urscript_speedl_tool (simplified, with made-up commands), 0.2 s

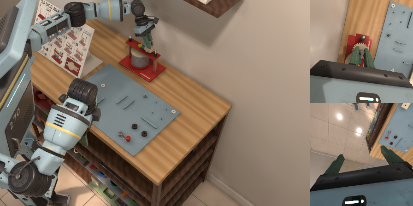R -184 1052 734, 0 100 0, 15 -1 99, 110. L 34 1255 1437, 33 91 -27, -63 0 -77, 15. Base. Camera 1450, 4 77 63, 100 -5 0

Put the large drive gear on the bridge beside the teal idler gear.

right: speedl(in_tool([0.000, 0.000, 0.000, 0.00, 0.00, 0.00]), a=5)
right: rq_move(0)
left: speedl(in_tool([-0.008, -0.001, 0.015, 0.00, 0.00, 0.00]), a=5)
left: rq_move(235)
set_base([0.000, 0.000, 0.00])
